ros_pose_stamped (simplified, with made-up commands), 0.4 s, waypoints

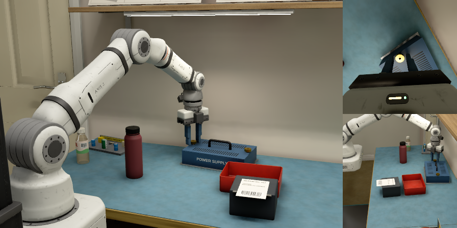R 736 -148 72, 1 0 -100, 81 -59 1, 34. Base. Camera -681 -627 546, 90 36 -24, 37 -93 -2
pose: {position: {x: 0.7363, y: -0.1481, z: 0.0716}, orientation: {x: 0.890, y: 0.455, z: 0.003, w: 0.003}}
gripper: {position: 0.0342}
base: {forward: 0.0000, left: 0.0000, turn_left: 0.000}

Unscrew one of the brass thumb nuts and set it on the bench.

pose: {position: {x: 0.7366, y: -0.1480, z: 0.0716}, orientation: {x: 0.999, y: 0.046, z: 0.006, w: 0.000}}
